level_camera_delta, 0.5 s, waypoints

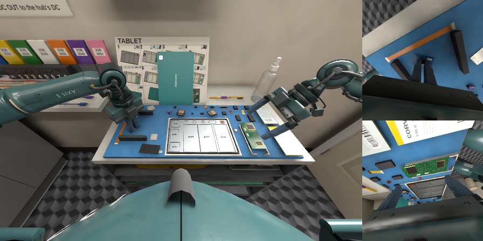R 273 313 295, -54 84 1, 1 2 -100, 110. L -189 363 320, 0 100 -1, 64 0 77, 8. Base. Head 0 46. Camera 388, 0 72 70, 100 0 0

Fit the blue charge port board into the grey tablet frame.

R498508486498500504500 L499501500500500500493 B501501500
